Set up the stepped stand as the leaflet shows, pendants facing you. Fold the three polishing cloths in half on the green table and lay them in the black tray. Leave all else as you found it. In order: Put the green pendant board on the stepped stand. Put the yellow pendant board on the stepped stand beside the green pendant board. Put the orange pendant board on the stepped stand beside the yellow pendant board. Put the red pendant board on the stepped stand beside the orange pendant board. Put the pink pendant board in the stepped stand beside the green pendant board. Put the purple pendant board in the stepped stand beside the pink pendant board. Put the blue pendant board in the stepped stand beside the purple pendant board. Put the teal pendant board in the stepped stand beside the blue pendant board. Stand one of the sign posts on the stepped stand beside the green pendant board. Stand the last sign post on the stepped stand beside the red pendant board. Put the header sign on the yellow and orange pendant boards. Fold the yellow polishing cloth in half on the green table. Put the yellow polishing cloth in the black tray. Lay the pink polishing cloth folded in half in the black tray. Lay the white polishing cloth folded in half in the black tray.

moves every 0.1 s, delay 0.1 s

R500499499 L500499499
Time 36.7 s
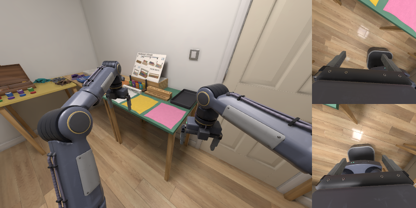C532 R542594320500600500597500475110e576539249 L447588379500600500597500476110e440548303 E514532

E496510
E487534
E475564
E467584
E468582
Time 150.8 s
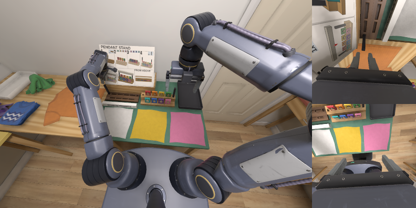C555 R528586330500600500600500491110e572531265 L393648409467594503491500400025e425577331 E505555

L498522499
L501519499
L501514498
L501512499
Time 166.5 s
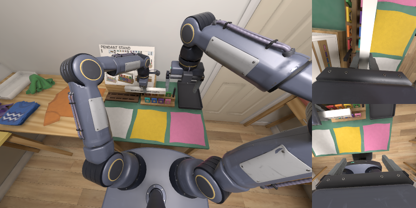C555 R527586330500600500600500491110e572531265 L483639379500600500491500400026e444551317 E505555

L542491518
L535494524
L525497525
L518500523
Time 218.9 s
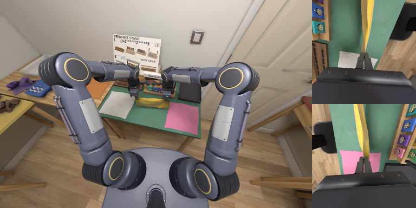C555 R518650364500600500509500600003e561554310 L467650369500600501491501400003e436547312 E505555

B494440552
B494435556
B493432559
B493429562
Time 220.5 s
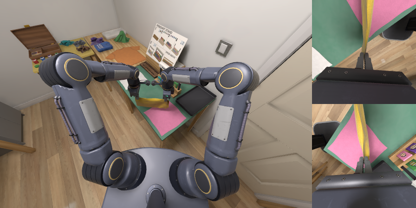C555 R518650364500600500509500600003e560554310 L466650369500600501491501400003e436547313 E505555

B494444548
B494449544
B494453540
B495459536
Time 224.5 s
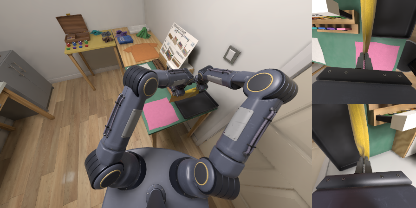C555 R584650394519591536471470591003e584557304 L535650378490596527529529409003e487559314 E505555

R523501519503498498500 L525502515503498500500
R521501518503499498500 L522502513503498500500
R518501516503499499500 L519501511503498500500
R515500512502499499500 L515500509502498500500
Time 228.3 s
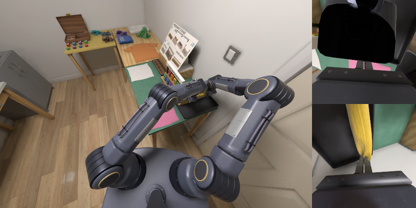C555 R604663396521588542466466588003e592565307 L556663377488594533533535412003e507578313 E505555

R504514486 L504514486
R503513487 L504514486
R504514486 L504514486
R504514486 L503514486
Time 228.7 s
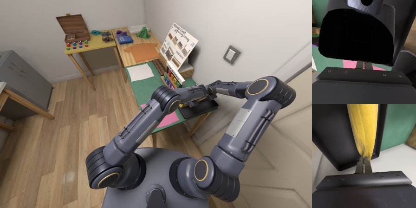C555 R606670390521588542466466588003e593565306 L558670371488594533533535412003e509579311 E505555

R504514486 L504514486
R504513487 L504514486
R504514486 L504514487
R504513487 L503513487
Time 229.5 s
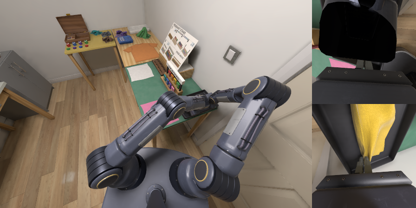C555 R610682380521588543466466588003e591567309 L562682361488594533533535412003e514583307 E505555

R501505495 L500505494
hold
hold
hold
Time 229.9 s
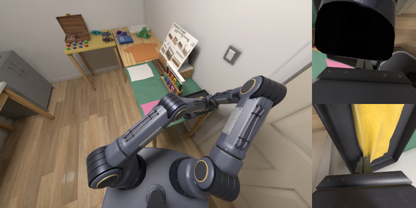C555 R611684378521588542466466588003e590567310 L563685359488594533533535412003e515584306 E505555

hold
hold
L498499500
hold
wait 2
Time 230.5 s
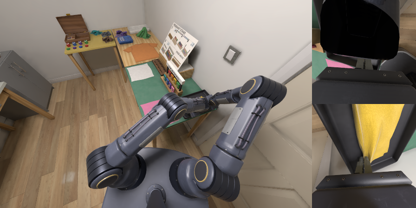C555 R611684378521588542466466588003e590567310 L563685360488594533533535412003e515584306 E505555

R499499499500500500513 L499499499500500500513
hold
hold
hold
hold
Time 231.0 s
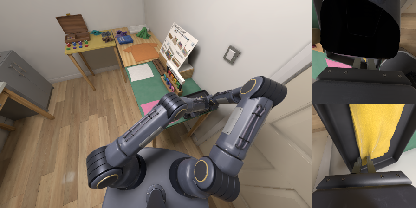C555 R611684378521588542466466588016e590567310 L563685360488594532533535412016e515584306 E505555

hold
R498494498 L499494498
R498488496 L499487497
R497480495 L499480496500499499500
R495476494 L499477496
R493479495500503502500 L496479496499500500500
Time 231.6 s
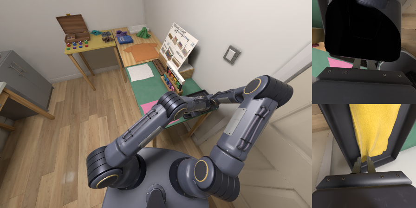C555 R611681377521588542466466588016e591564307 L562681359488594532533535412016e514581305 E505555

R491485496499507504503 L492485496498500500503
R490490496499511506500 L487490496498500499500
R487492496499514507504 L483492496498500499504
R485494496498516507500 L481493496498500499500
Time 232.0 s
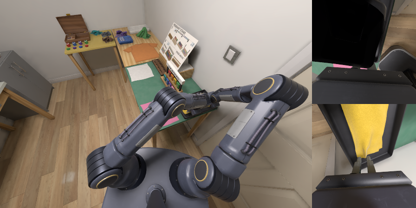C555 R608674375520590540476465591016e592560302 L560674358488595530534533412016e511575305 E505555

R484494496498517508500 L480493496497500499505
R484493496499517508500 L480494496497500499500
R485493495499517508503 L480494496498500499500
R484493495499517508500 L480493495498500499500
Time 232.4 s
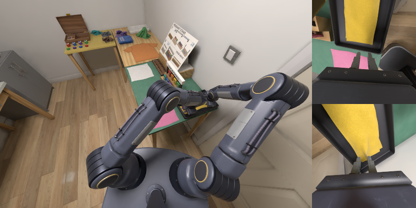C555 R602671374518593533503466594020e589558302 L552671356490596527534529411022e505568306 E505555

R484493496499517508500 L479493496497499499503
R483494497498516508500 L479493496497499499500
R483494497498517509503 L479493496498500499500
R483494496499517509500 L480494495498500499500
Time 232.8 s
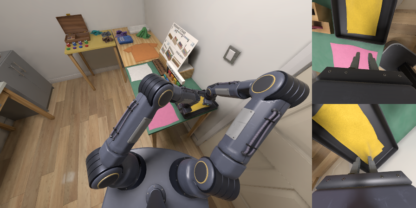C555 R595669373515595527529469591023e587556302 L544669355491597523536525410025e499562307 E505555

R484494496499517508500 L480494496497500499503
R483495497499517508500 L480494496497500499500
R483495497498517508504 L479495496497500499500
R483495497498517508500 L479496496
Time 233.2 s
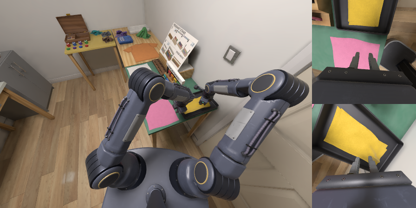C555 R589667372509597523554476580026e586555302 L536666353493598520536521409028e492557308 E505555

R483496497499517508500 L480497497498500499503
R483497498499517507500 L480497498497500499500
R483497498499517505500 L481498498497500499500
R482498498498518503500e490499505 L482498498498500499500
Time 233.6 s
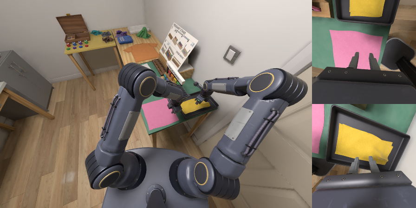C555 R582666371503598519575485564030e584554302 L528665353494598516536517408031e485553310 E505555

R482498498498518502504e487499506 L483499498498500499503
R482499498498519502500 L482499499498500499500
R482499498498519502505 L482500499498500500500
R481500498498519502500 L482500499498500500500
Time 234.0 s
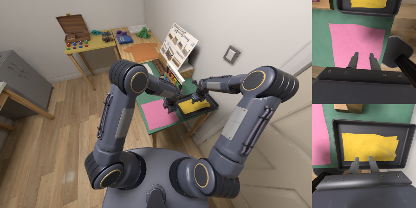C555 R575665370504599516590490543030e578553304 L521665352495599513536514408034e479551311 E505555

R482500499499518502500 L483500499498500499500
R482501499499519502500 L482501499498500499500
R481501499498519502500 L482502499498500499504
R481501499498519502500 L482502500498500499500
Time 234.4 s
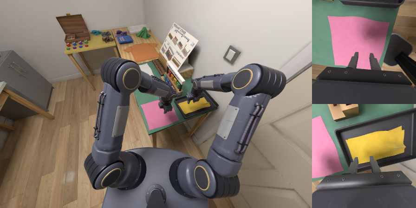C555 R568665370505599512598493517035e571553306 L514665352496599510536511407034e474550312 E505555

R481501500498518502504 L483502500498500499505
R481502499498519502500 L482501500498500499500
R481502499498519502505 L483501500498500499500
R482501499499518502500 L483502499498500499500
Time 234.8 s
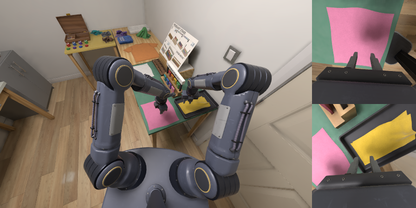C555 R560667370505600508599496489035e565554309 L506666352498600507536508407039e468550314 E505555

R482501499498518502500 L483502499498500500500
R482501499498519502500 L483501500498500500500
R482502499498519502503 L483501500498500499504
R481502499499518502500 L483502499498500499500
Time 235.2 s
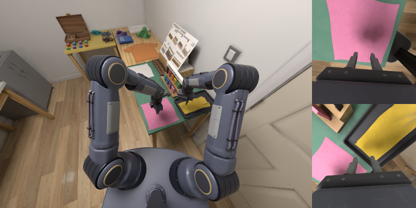C555 R553667370503600504593498463040e558555311 L500667353498600504536504407039e463550315 E505555

R482502499499518502500 L483503499498500499505
R483503499498518502500 L485504499498500499500
R485504499498517502500 L486504499
R486505499499515501500 L488505499499500500500
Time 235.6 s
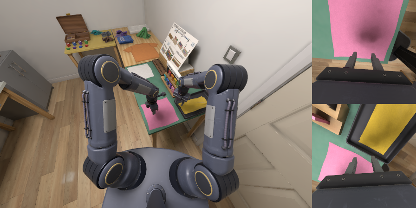C555 R545669370501600501580500440043e553556313 L493669353500600501536501407044e457550316 E505555

R488504499500513501500 L490505499
R489504499500512500500 L492505499
R490506499500512500500 L492505499
R489507499500512500500 L492506499
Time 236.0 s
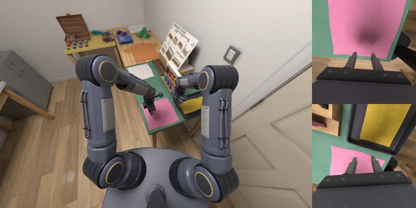C555 R540671370500600500566500425043e548558314 L489671353500600500536500407044e455551317 E505555

R490507500500513500500 L492507499
R490507499500513500500 L493508499
R490508499501512500500 L493508499
R491508499501511500500 L494507499
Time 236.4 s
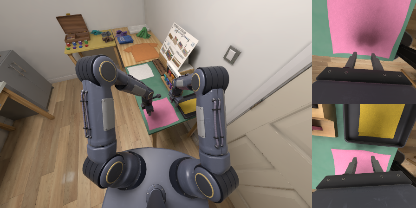C555 R536674370500600499551499414043e543560315 L485674353500600500536500407044e454552318 E505555

R492506499500510500500 L495506499
R494504499500507500500 L496504499
R496503499500505500500 L497503499
hold
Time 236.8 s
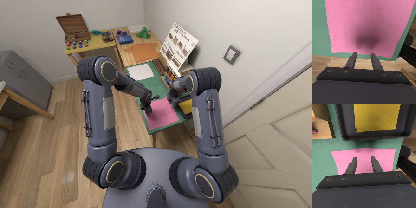C555 R532677370500600500538500408043e539562316 L483677353500600500536500407044e454553320 E505555

hold
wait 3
R501499499 L501499499
hold
hold
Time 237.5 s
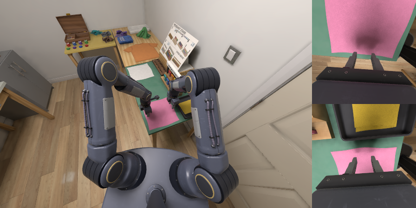C555 R532677370500600500536500407043e539562316 L483677353500600500536500407044e454554320 E505555

R501500499 L501500499
hold
hold
R500503499 L500502500
R501507500 L500506500
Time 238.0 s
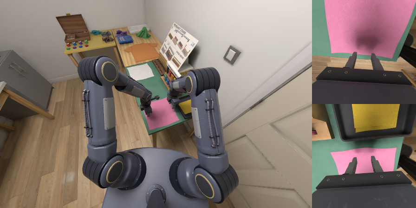C555 R532678370500600500536500407043e539562316 L483678353500600500536500407044e454554320 E505555

R501511501 L500511501
R501513501500500501500 L501513501
R501514500 L500514500
R501513499 L500514499
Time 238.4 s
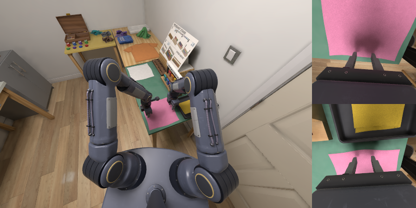C555 R533683371500600500536500407043e539565318 L483682353500600500536500407044e455556322 E505555

R500511499 L500512498
R500508499 L500508499
hold
R500501499
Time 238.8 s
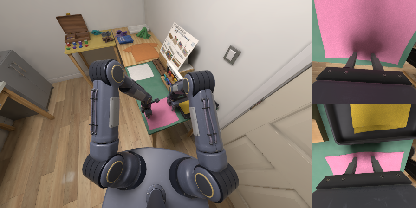C555 R533687371500600500536500407043e539568321 L483687353500600500536500407044e457560325 E505555

L500499499
hold
L500500499
R500500499 L500501499
R500502499 L500502499
R500503499 L500502499
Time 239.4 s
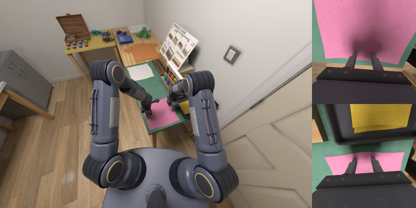C555 R533687371500600500536500407043e539568321 L483687353500600500536500407044e457560325 E505555

R500502499 L500502499
R500502499 L500502499
L500503499
hold
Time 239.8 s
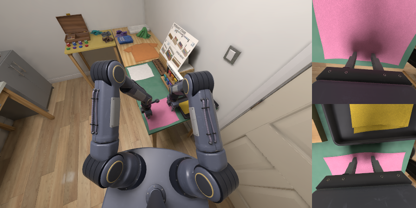C555 R533688371500600500536500407043e539569321 L483688353500600500536500407044e458561326 E505555

hold
L500502499
R500503499500500500494 L500502499499500500493
R500502499
hold
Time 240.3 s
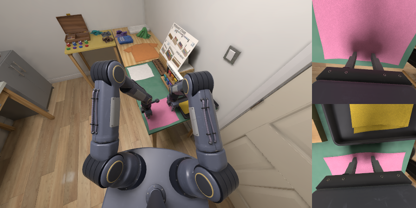C555 R533688371500600500536500407042e539569322 L483688354500600499536499407044e457561326 E505555

L500502499500500500504
hold
L501501498
R501501499500500500494 L501501498500500500494
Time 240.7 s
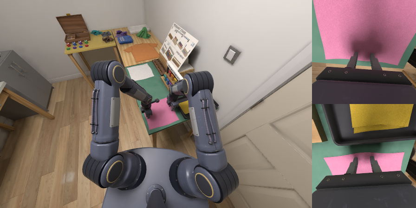C555 R533688371500600500536500407037e539569321 L483688354500600500536500407037e458561326 E505555

L501502498
R501502499
hold
R500502499500500500494 L500502498500500499494
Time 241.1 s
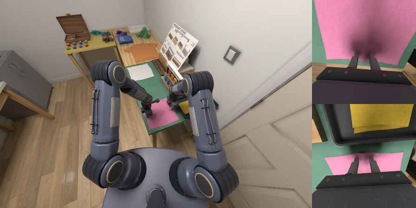C555 R533688371500600500536500407032e539569321 L483688354500600500536500407032e458561326 E505555

hold
R500502499500500500493 L500502498500500500494
hold
R501502498500500500494 L500502499499500500494
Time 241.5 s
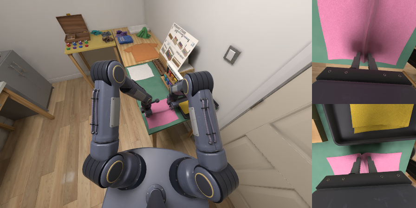C555 R533688371500600500536500407021e539569321 L483688354500600500536500407021e458561326 E505555

hold
R501502499500500500494 L500502499500500500494
hold
R500502499500500500497 L500502498500501500497
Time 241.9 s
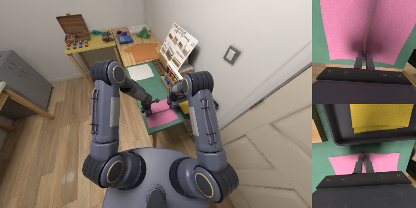C555 R533688371500600500536500407010e539569321 L483688354500600500536500407011e457561326 E505555

hold
L500502498500500500495
hold
hold
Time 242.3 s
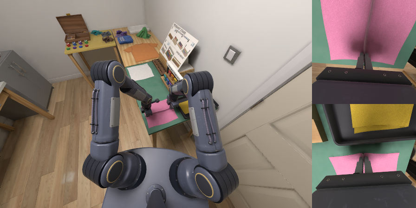C555 R533688371500600500536500407004e538569321 L483688354500600500536500407002e458561326 E505555

hold
hold
hold
hold
hold
hold
hold
L500503498
L500502498
hold
hold
hold
hold
hold
hold
hold
L500503498
hold
L500502498
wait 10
L500503498
hold
L500502498
hold
hold
hold
hold
hold
hold
hold
hold
hold
L500503498
hold
L500502498
hold
hold
hold
hold
hold
hold
hold
hold
R500499499
hold
R500500499500500500495
hold
R500500499500500500510
hold
hold
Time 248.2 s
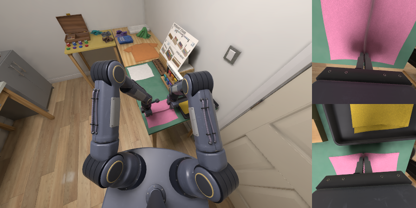C555 R533688371500600500536500407002e538569321 L483688354500600500536500407002e458561326 E505555

hold
R500500499500500500493
R500500499500500500493
R500500500500500500493
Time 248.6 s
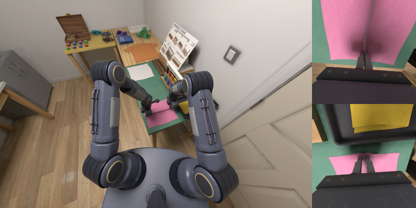C555 R533688371500600500536500407013e538569321 L483688354500600500536500407002e458561326 E505555

hold
R501500499501500500495
hold
R500500499500500500500
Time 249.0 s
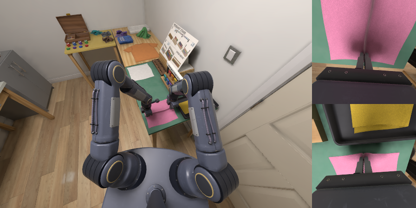C555 R533688371500600500536500407003e538569321 L483688354500600500536500407002e458561326 E505555

hold
hold
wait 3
R500497500 L500499499
R500494500 L499495499
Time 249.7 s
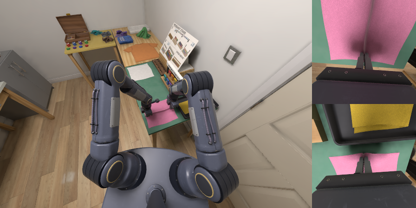C555 R533688371500600500536500407002e538569321 L483688354500600500536500407002e458561326 E505555

R500489501 L499489500
R500485501 L499484501
R499481503 L499480504
R498479506 L497479506
